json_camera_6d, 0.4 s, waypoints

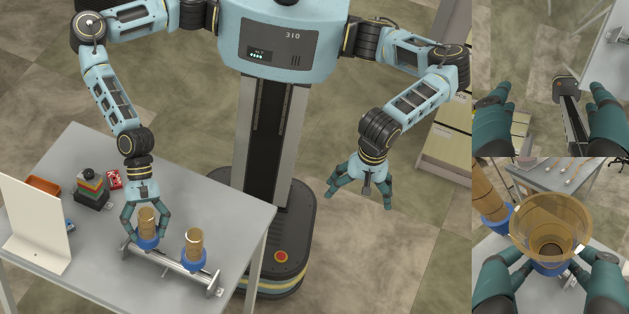R -212 182 1883, 11 98 14, -97 13 -19, 46, tips 19 -31 131, 19 32 131, -19 32 131, -19 -32 131. L 274 80 1746, -7 62 78, -98 -19 7, 112, tips 19 66 131, 19 -66 131, -19 -66 131, -19 66 131. Base. Camera 1720, 7 -62 -78
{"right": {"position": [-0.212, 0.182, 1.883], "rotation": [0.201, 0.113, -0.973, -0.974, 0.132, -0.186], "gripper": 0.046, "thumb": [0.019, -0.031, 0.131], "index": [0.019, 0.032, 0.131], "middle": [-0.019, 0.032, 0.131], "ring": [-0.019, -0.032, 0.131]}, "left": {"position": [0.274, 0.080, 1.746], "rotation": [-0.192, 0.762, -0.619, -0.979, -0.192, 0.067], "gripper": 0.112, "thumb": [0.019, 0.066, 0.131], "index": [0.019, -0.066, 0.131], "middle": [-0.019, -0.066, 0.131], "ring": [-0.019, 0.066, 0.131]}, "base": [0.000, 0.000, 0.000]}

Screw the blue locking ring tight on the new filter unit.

{"right": {"position": [-0.205, 0.178, 1.885], "rotation": [-0.433, -0.030, -0.901, -0.746, -0.550, 0.376], "gripper": 0.031, "thumb": [0.019, -0.021, 0.128], "index": [0.019, 0.015, 0.127], "middle": [-0.019, 0.015, 0.127], "ring": [-0.019, -0.016, 0.127]}, "left": {"position": [0.274, 0.079, 1.746], "rotation": [-0.192, 0.761, -0.620, -0.979, -0.193, 0.067], "gripper": 0.112, "thumb": [0.019, 0.066, 0.131], "index": [0.019, -0.066, 0.131], "middle": [-0.019, -0.066, 0.131], "ring": [-0.019, 0.066, 0.131]}, "base": [0.000, 0.000, 0.000]}
